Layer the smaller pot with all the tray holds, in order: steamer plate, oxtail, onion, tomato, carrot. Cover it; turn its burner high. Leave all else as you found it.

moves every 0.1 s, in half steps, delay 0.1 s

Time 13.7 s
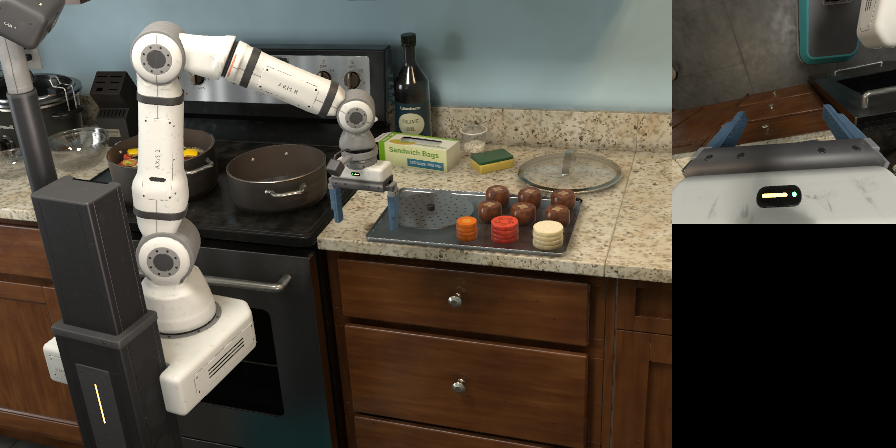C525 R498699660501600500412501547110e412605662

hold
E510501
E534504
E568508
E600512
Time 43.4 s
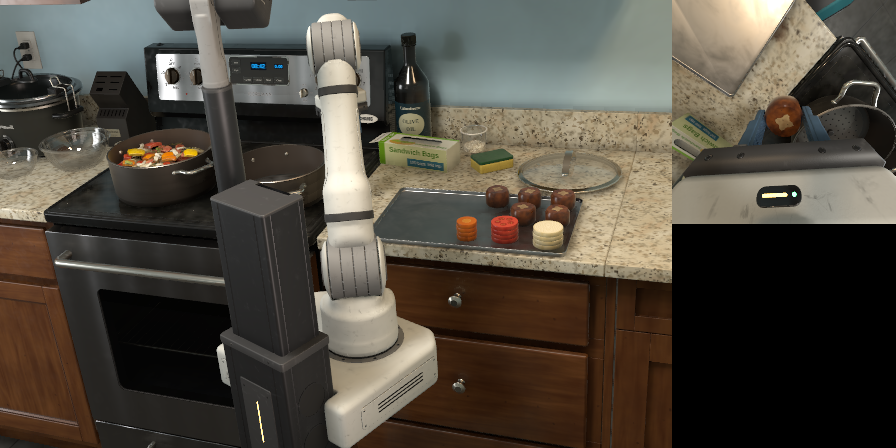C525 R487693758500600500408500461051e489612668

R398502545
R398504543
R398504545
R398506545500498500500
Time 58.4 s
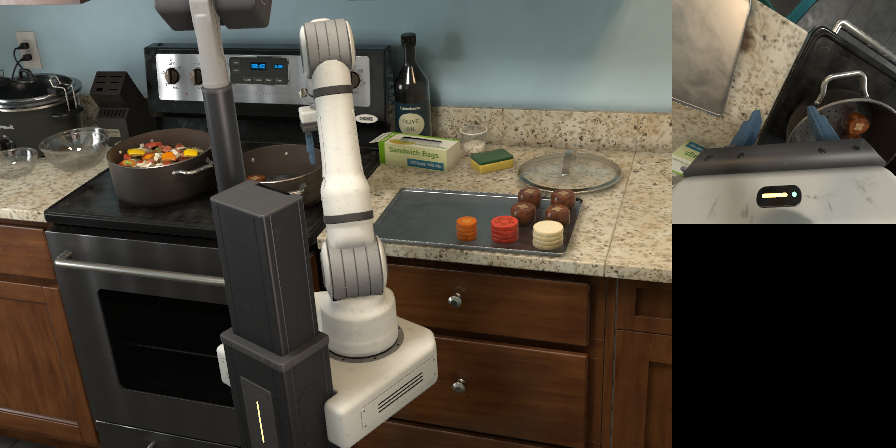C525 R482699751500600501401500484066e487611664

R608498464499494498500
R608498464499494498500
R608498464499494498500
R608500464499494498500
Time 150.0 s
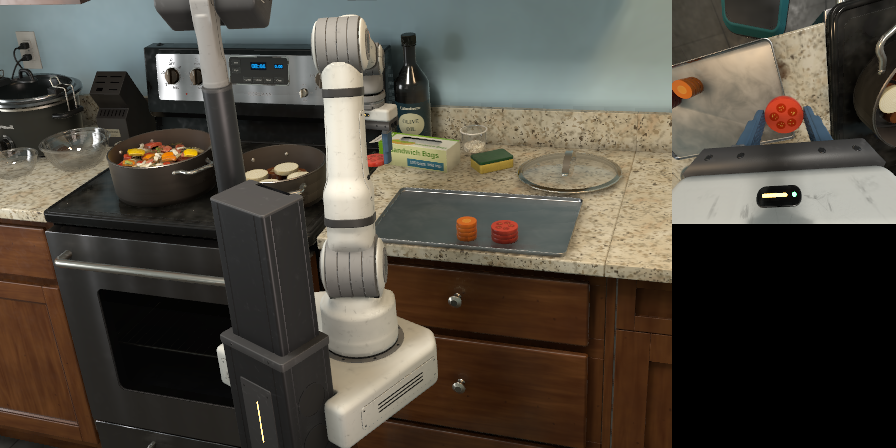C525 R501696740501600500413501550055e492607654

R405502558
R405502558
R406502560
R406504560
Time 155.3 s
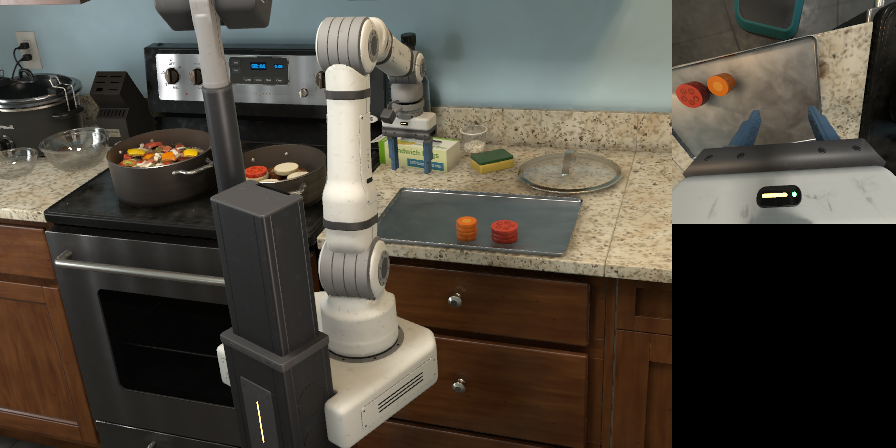C525 R528699724500600500412500547068e497605645

R595510444500500500500
R597514444
R597516444499498498500
R595522444
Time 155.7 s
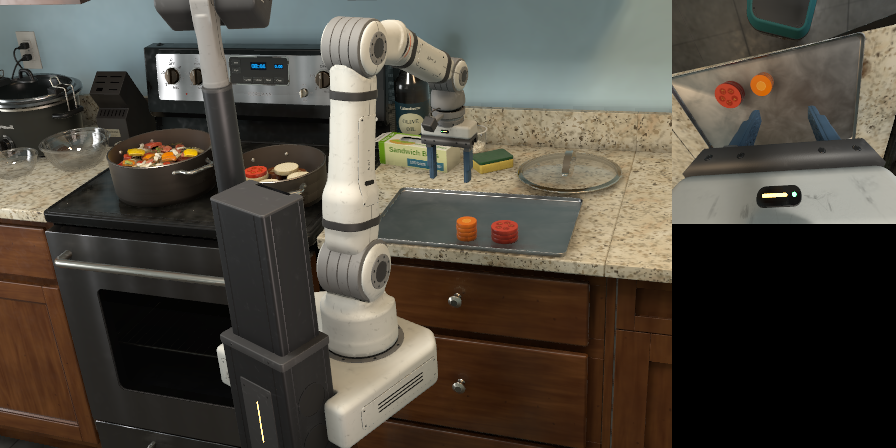C525 R549701711499600500412499547068e500605642

R592530447
R586546451
R575558456
R550560470
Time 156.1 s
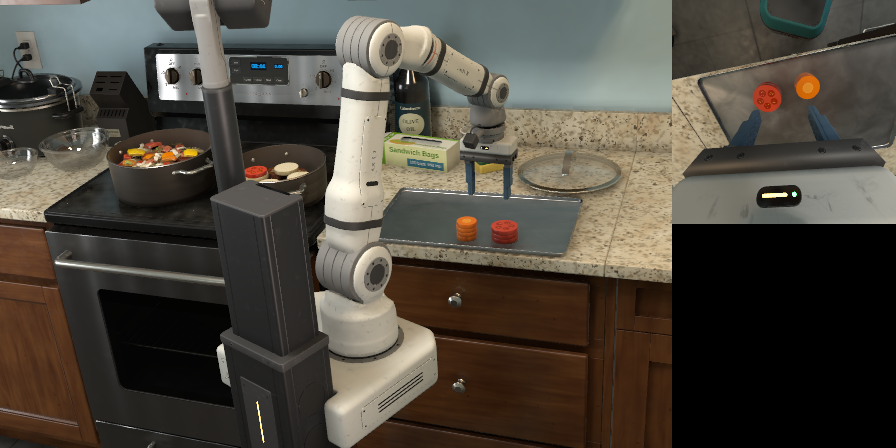C525 R567709700500600500411500546068e507606644

R526552487
R508532498
R502512499
hold
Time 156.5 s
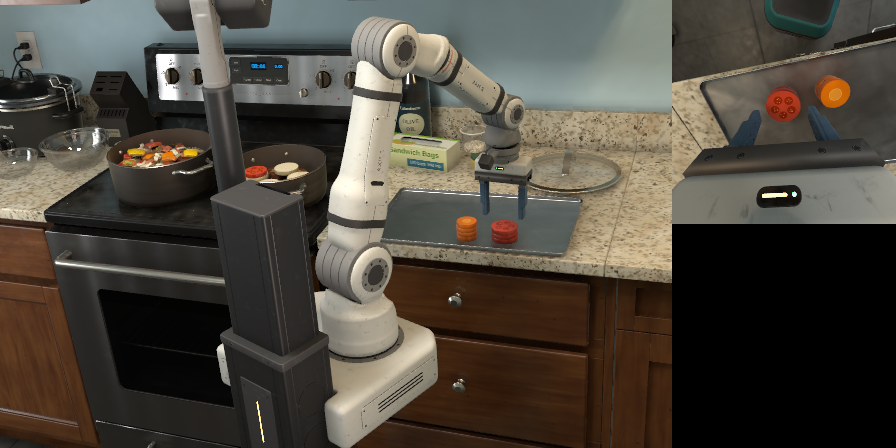C525 R572718697500600500411500546068e513608647

hold
hold
R500516500
R500532500501500502500
R500538500
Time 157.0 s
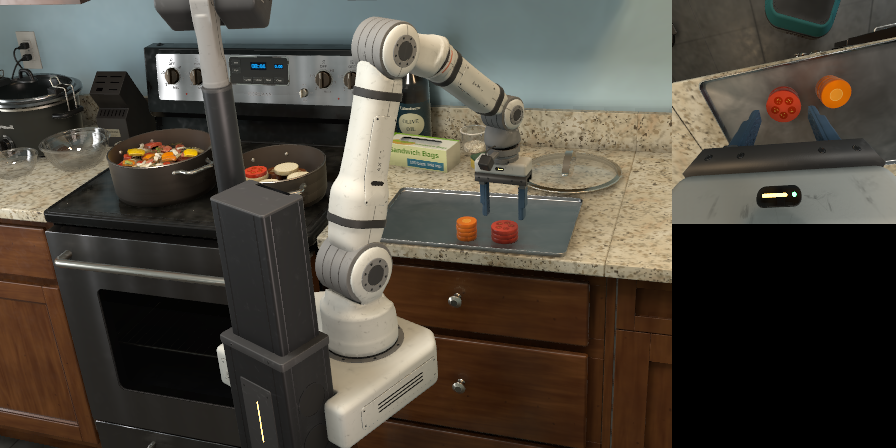C525 R572721697500600500411500546068e515609649

R501530498
R499518498
hold
hold
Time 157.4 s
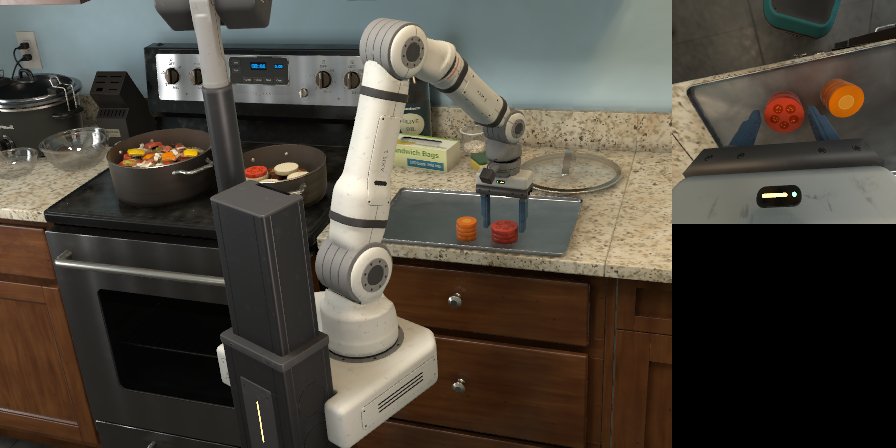C525 R572726697499600500411499546068e517610650

R500498500500500500487
hold
R500500500
hold
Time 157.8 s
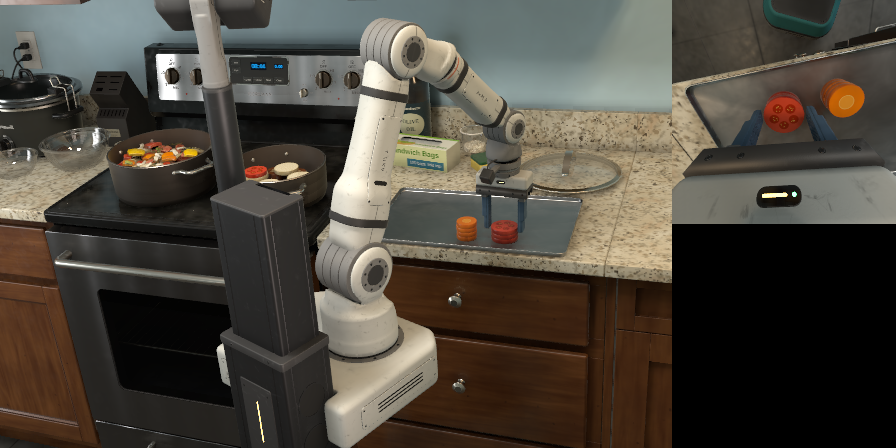C525 R572726697499600500411499546058e517610650

hold
hold
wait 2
R498472501
R494442502
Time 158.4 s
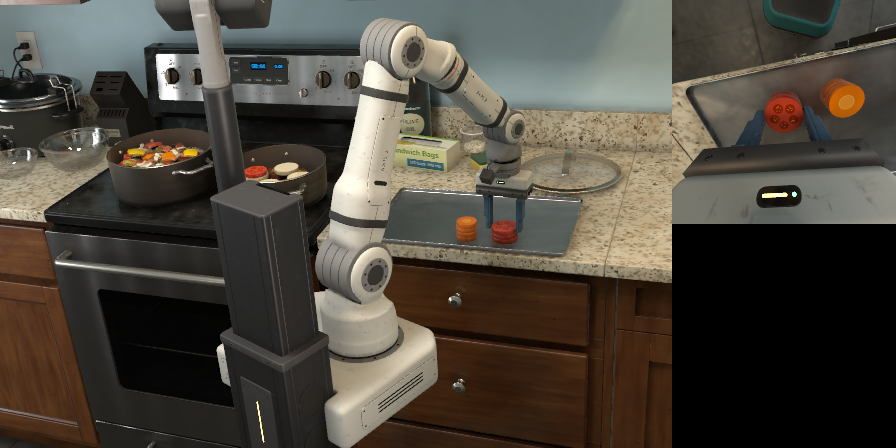C525 R572726697499600500411499546055e517610650

R478420510
R460416521
R440424532
R424438541500498500500
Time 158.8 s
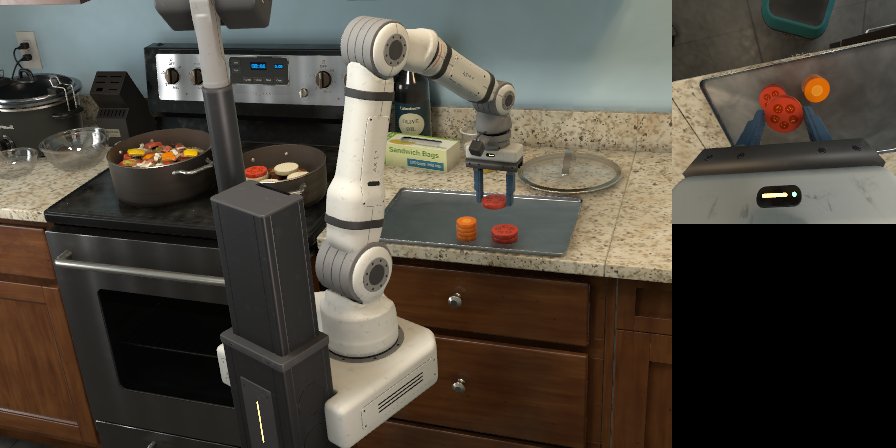C525 R564707701500600500411500546055e506606643

R415454545
R409464546
R407474547
R405480549
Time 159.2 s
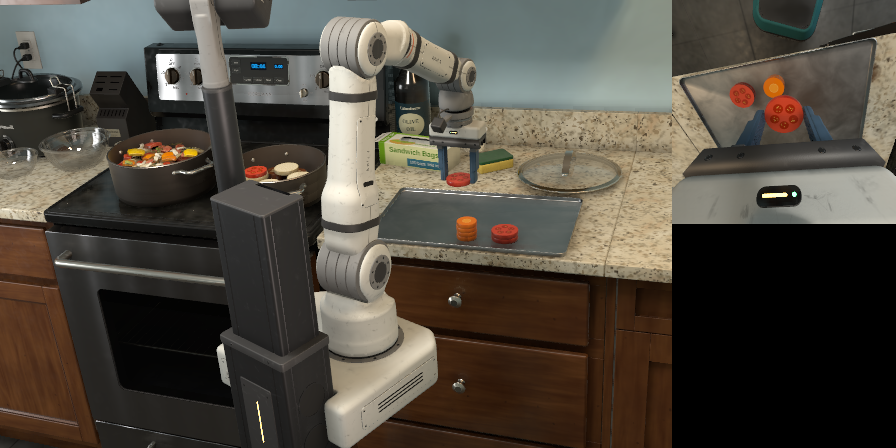C525 R548699710500600500411500545055e500605640

R403486550
R402490550
R402494550500498500500
R403496550
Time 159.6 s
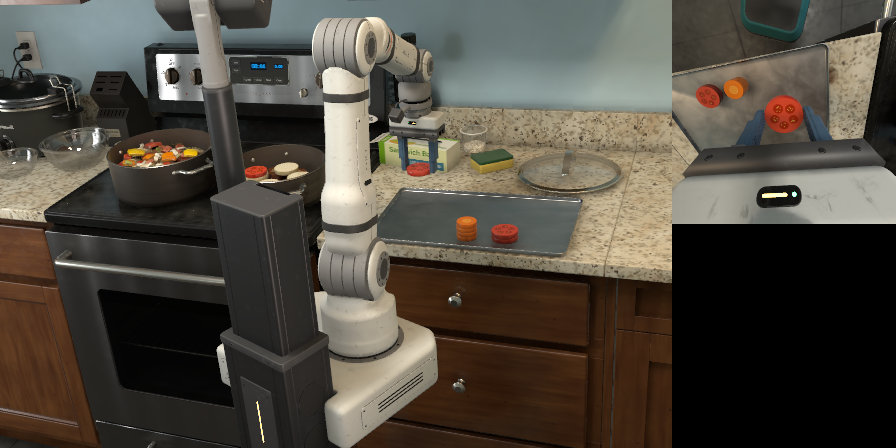C525 R525696722501600500411501545055e495605640

R403500550
R402500550
R402502550
R402502552
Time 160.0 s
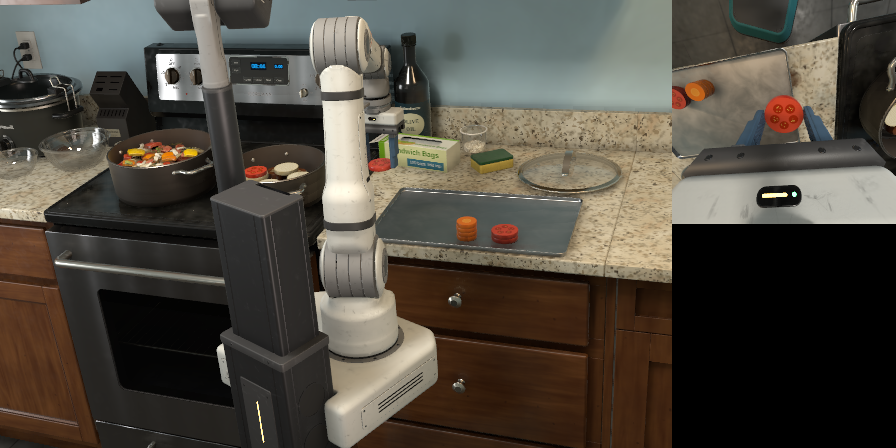C525 R506696731501600500410501544055e494605644

R402502550501498502500
R402502550
R403504550
R404506552
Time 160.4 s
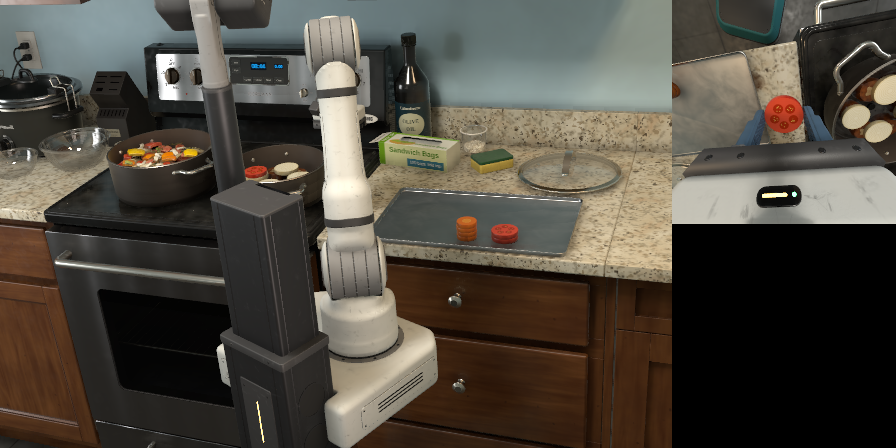C525 R486696741500600500410500544055e490607653

R402506552
R402506550
R402508550
R403510550501498502500
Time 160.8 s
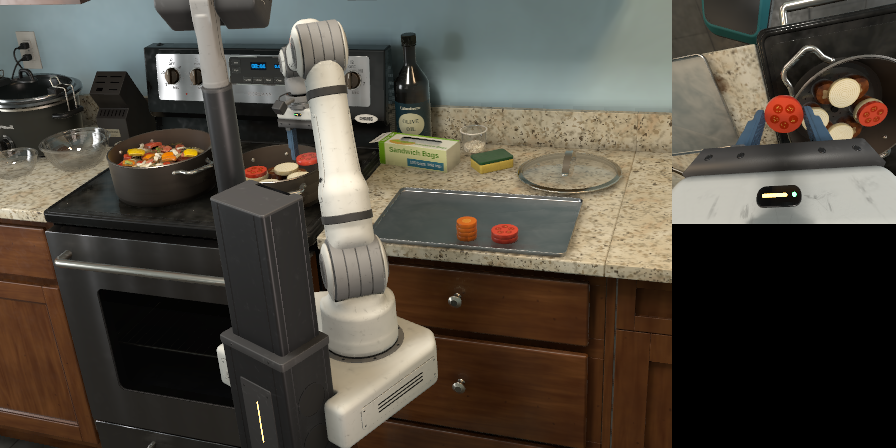C525 R462697753500600500410500544055e482612667

R403512550
R409516546
R427522538
R451524525
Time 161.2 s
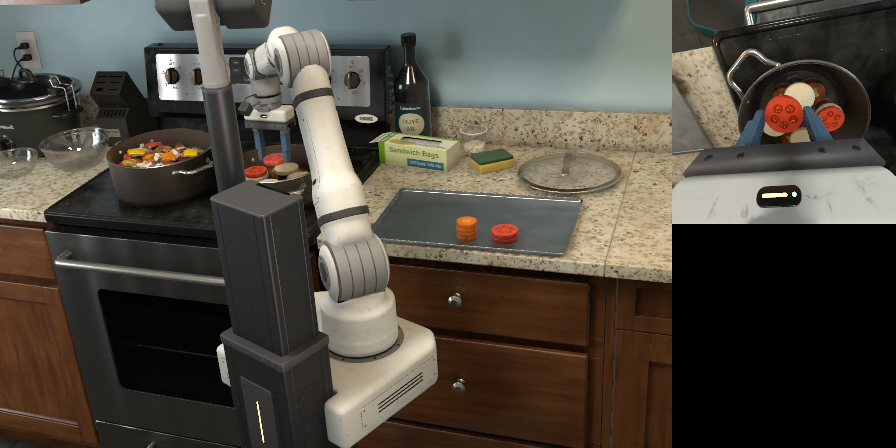C525 R445700762500600500410500543055e475618676

R476516512
hold
hold
hold
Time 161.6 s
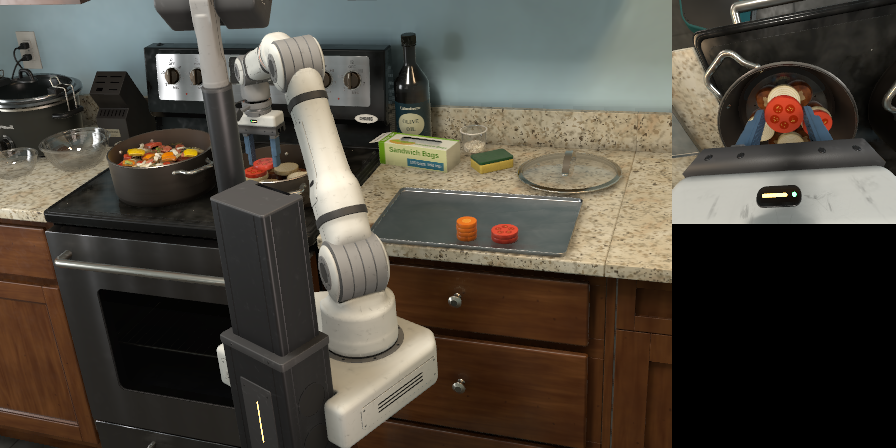C525 R441703765499600500410499543055e471621680

hold
R500516500
R500534500
R500544500
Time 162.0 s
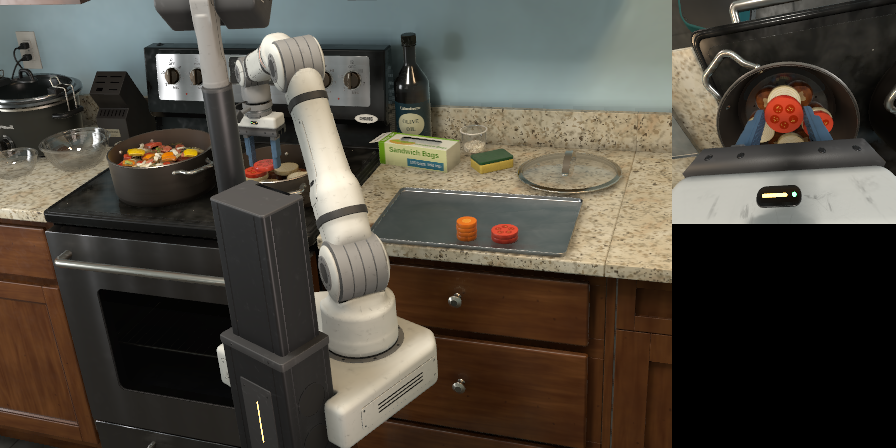C525 R441706765499600500410499543055e471621681

R502542499
R502534499
R500526500500500500510
R500514500
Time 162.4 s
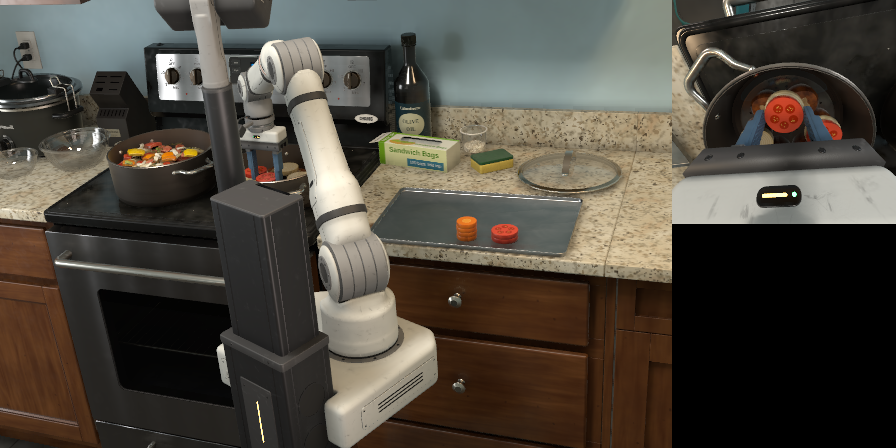C525 R441714765499600500410499543055e471623683

hold
hold
hold
hold
R500472500
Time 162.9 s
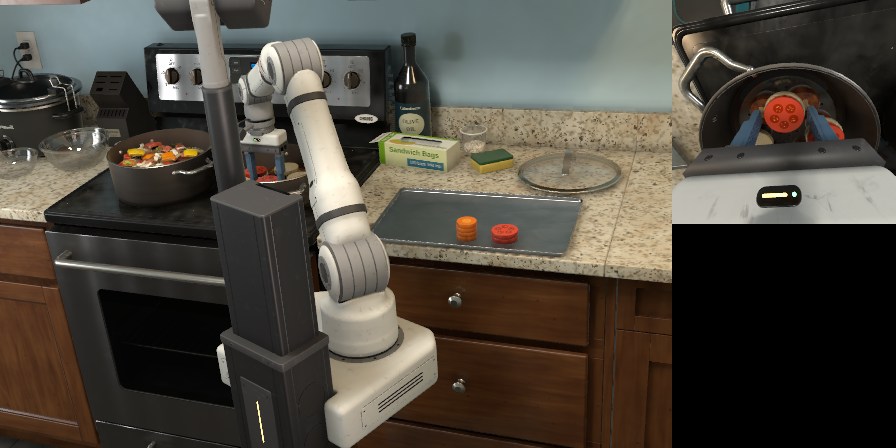C525 R441714765499600500410499543065e470623683

R507446496
R536438480
R569450463
R589464454500502500500
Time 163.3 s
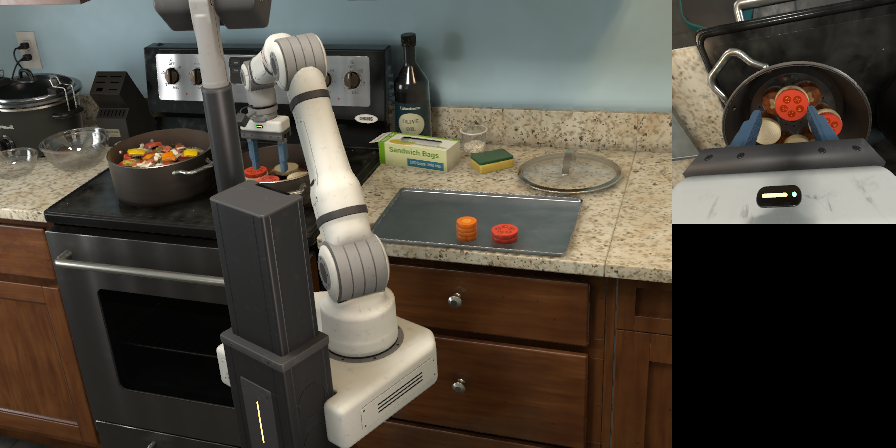C525 R446704762499600500410499543065e473620679

R595476453
R597484450499502498500
R598488450
R597492450
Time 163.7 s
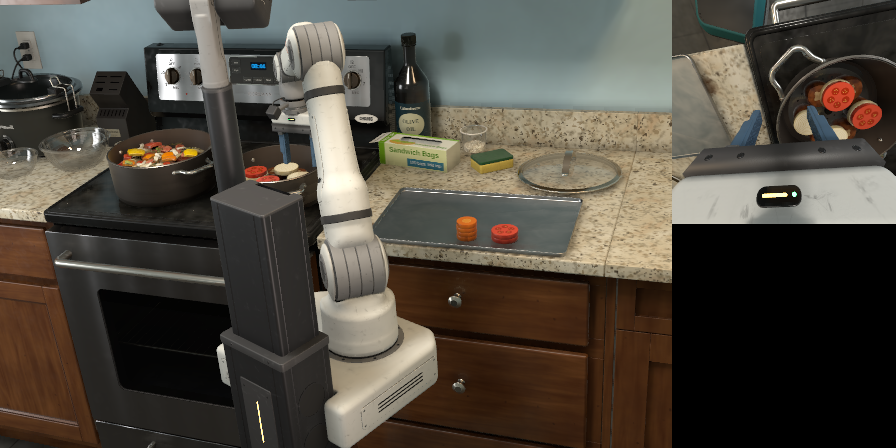C525 R469699750500600501410499544065e484611664

R597494450500502500500
R598496450
R598496450499502498503
R597498452498502499500
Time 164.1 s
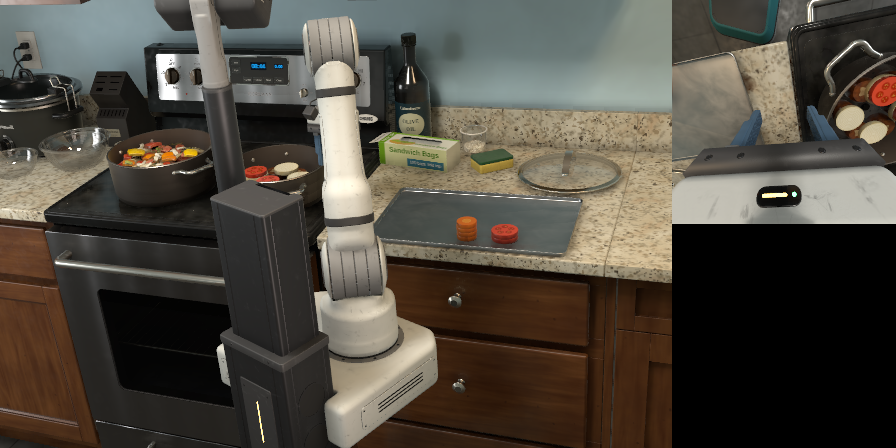C525 R490698739499600501411499545065e490607652

R597500452
R598500450500502500500
R598498450
R597500450499502498500
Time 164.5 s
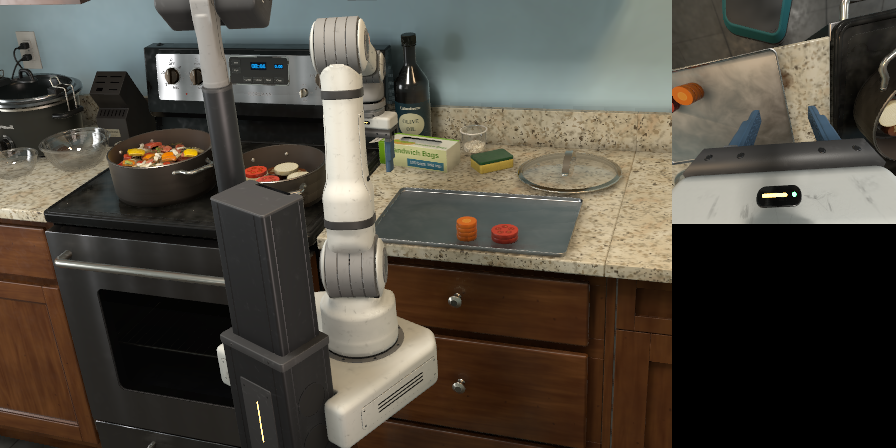C525 R510698729499600501411499546068e494605644

R597502452
R599502451499502498500
R599504451
R597508452499502498500
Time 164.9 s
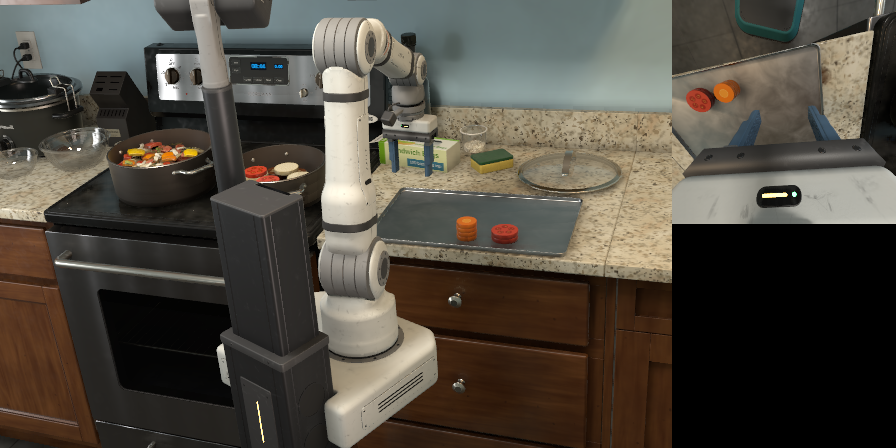C525 R531699718499600501412499547068e496605640

R597510452
R599514451499502498500
R599518451
R595526453498502501500
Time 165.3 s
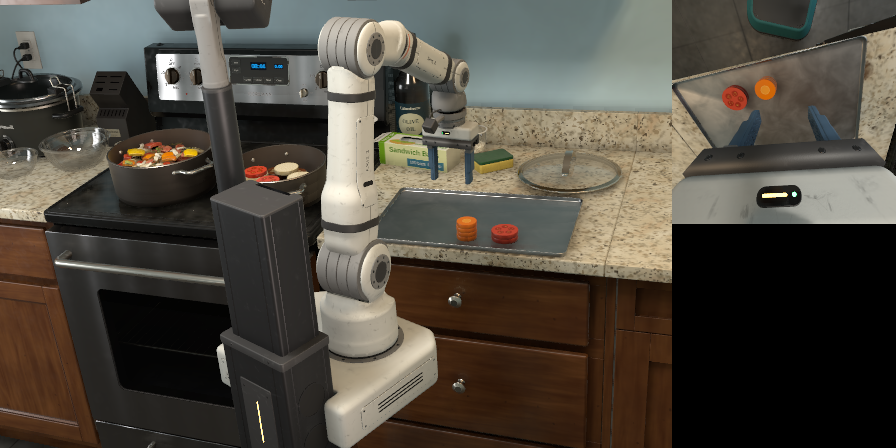C525 R552702708499600501413499548068e500605640

R594534455
R586548459499502498500
R573560464
R547562475499502498500
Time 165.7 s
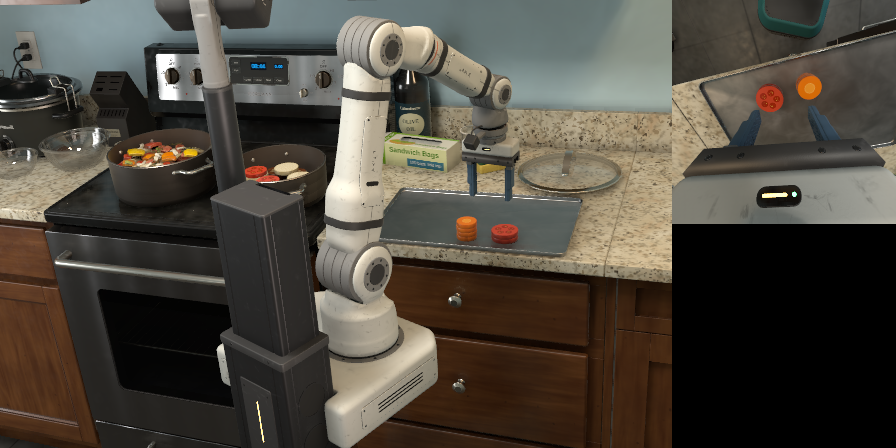C525 R568710699499600501413499550068e507606643

R522554490
R506534498
hold
hold
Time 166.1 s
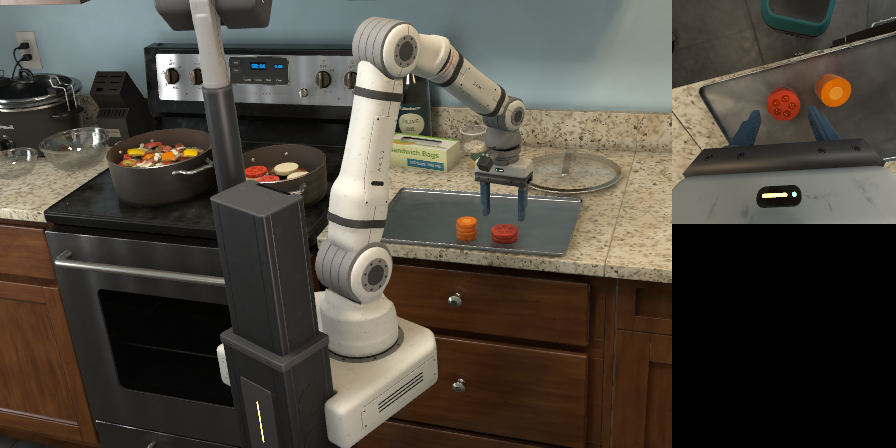C525 R572719697500600500413499550068e514609647

hold
hold
R502520499
R502540499
R502546501
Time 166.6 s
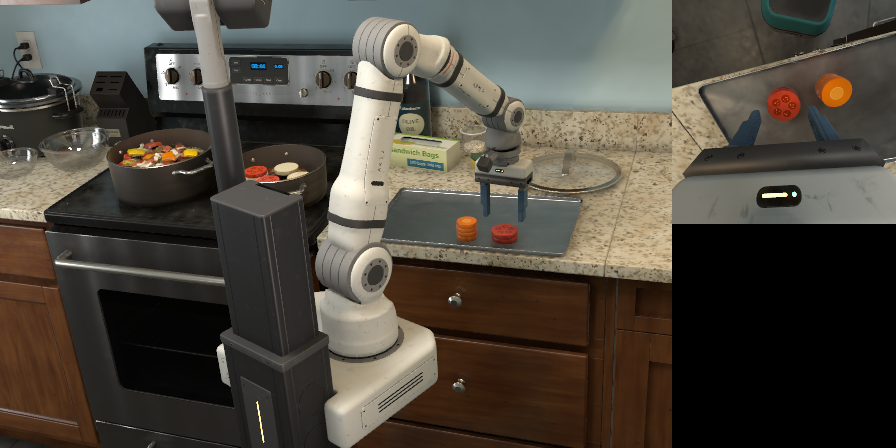C525 R572722697500600500413500550068e516609649

R500540500499500498500
R498522501
R500508500
hold
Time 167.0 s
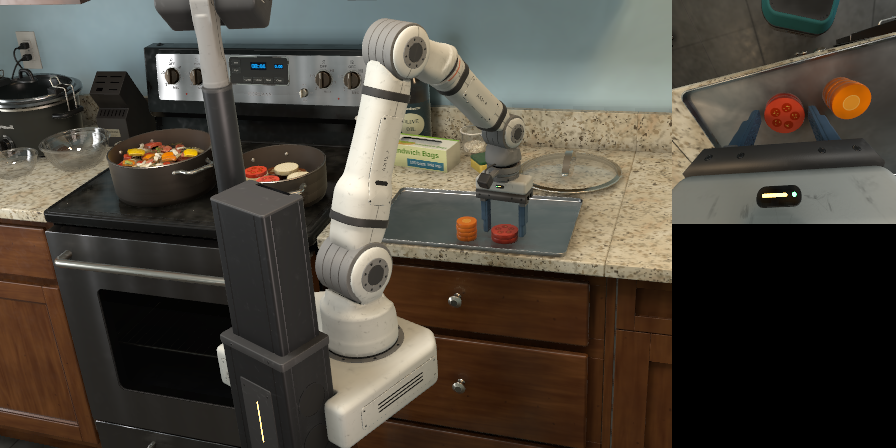C525 R572729697500600500413500550068e518610651

R499500498500500500486
hold
R500498500
hold
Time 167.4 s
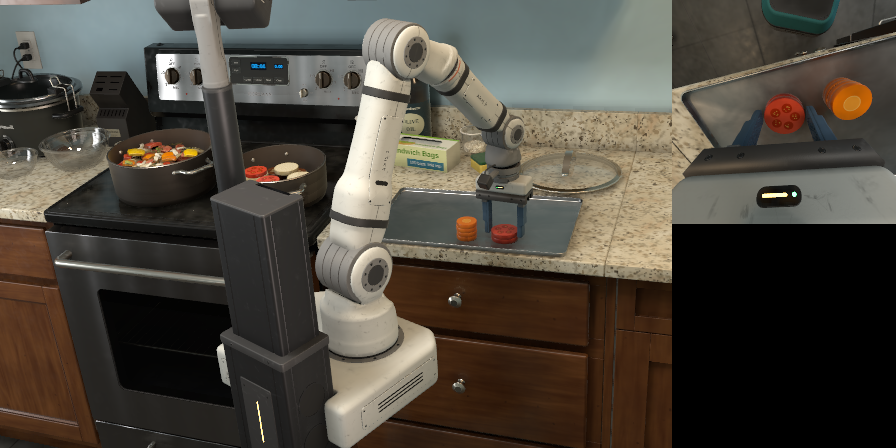C525 R572729697501600500413501550057e518610651

hold
R500500500
hold
hold
R498470501
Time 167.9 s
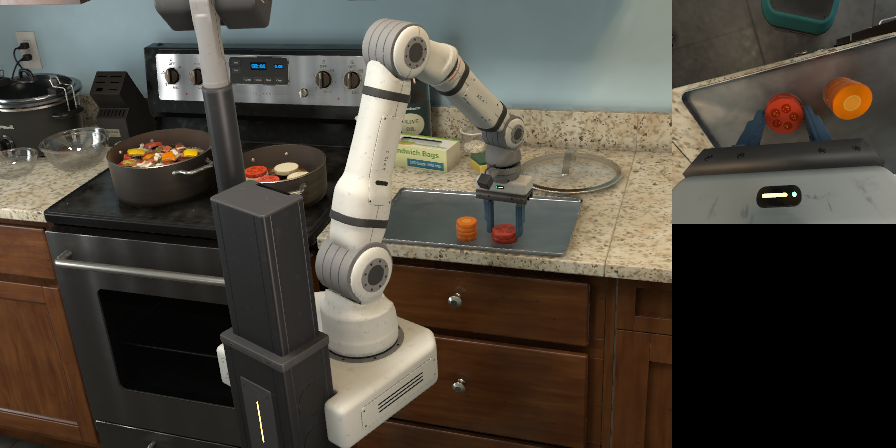C525 R573729697501600500413501550054e518611651

R495438503
R481414513
R464410528
R445418543
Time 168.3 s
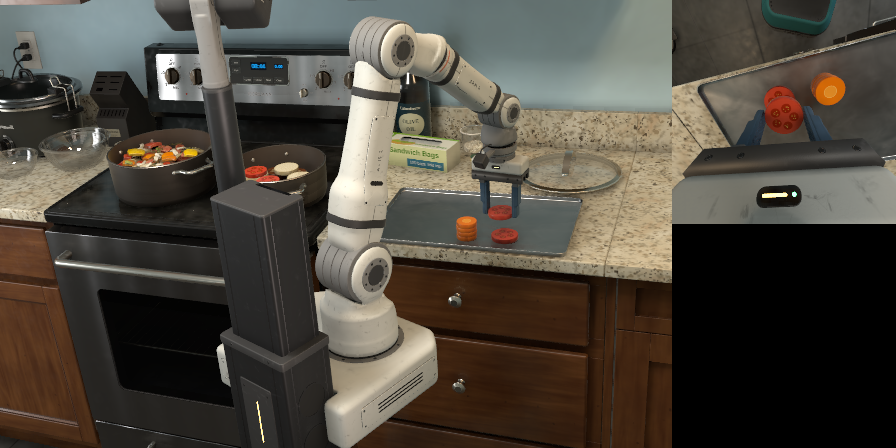C525 R569713700501600500413501550054e510607646

R431432551
R422448559
R417462563
R414472566
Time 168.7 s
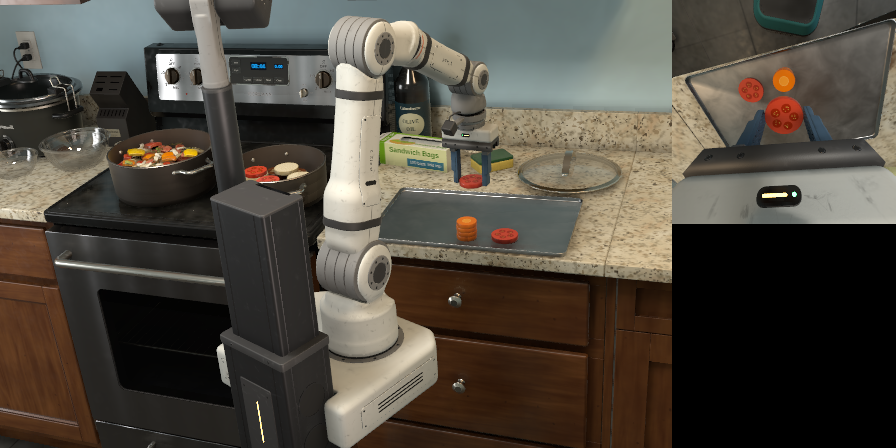C525 R553701712501600500413501550054e502606643

R412478566
R410484567501502502500
R410490567
R410494569
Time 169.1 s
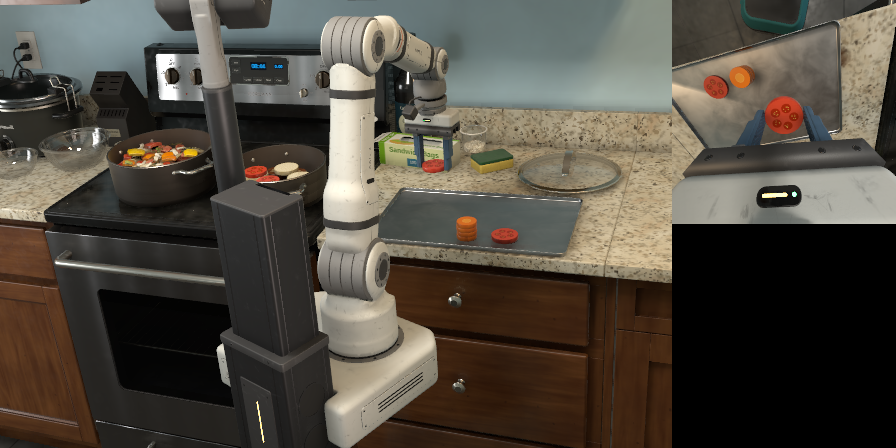C525 R534697726501600500414501551054e499606647

R408496569
R408498569
R409500569500500500500
R408502569
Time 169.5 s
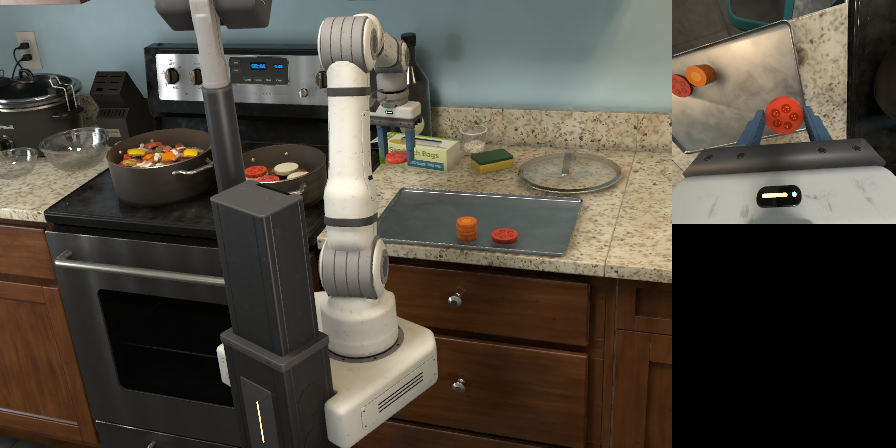C525 R514696741501600500414501551054e496608655

R408504569
R410504569
R410502569
R408502569
